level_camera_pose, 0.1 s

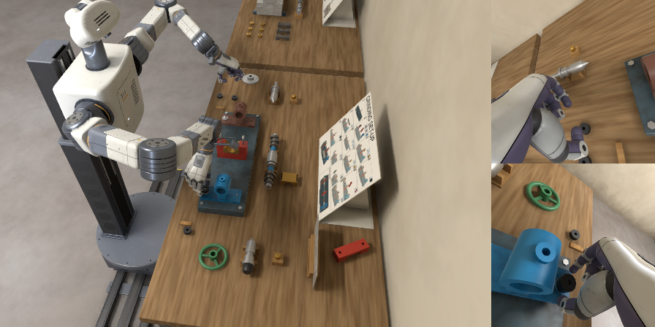R -149 1079 872, 0 100 0, -38 0 -93, 24, tips 16 18 124, 15 72 126, 6 43 74, -10 40 66, -22 39 60. L -64 1014 1408, 0 100 -1, -98 0 -21, 19, tips 17 -23 107, 17 -71 108, 6 -43 75, -10 -40 66, -21 -39 59. Base. Camera 1145, 0 74 68, 100 0 0
R463770468500600500462500407024t500500500i500500500m500500500r500500500l500500500 L484753602500600499402500479019t500500500i500500500m500500500r500500500l500500500 B500500500

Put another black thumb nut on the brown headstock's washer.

R464767468500600500461500408022t500503500m500500499 L484754602500600499402500479019m500500499
